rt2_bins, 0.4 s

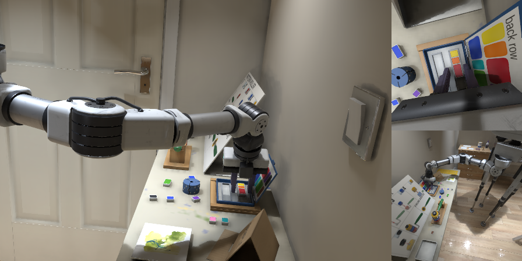R 784 -329 32, 25 21 -95, 74 -67 5, 32. Base. Camera 95 -898 464, 63 71 -31, 76 -64 9

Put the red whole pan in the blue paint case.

0 120 132 147 111 121 137 202 128 128 128
